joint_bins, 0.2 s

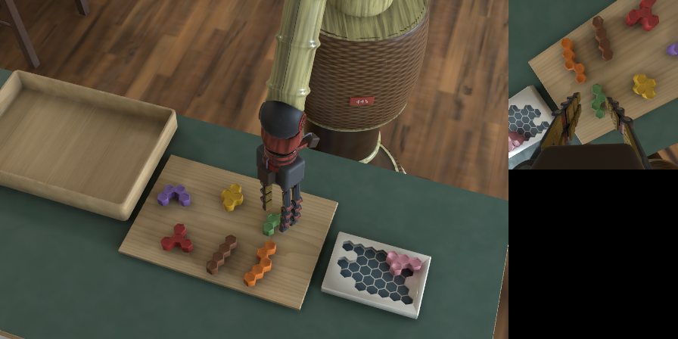R joints 24 37 6 106 2 25 26, 569 -238 74, 8 -2 -100, -78 -62 -5, 53. Torso joints 249. Camera 1428 -314 1350, -61 2 -80, 5 100 -1

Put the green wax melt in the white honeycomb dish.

132 136 126 119 129 143 140 103 128
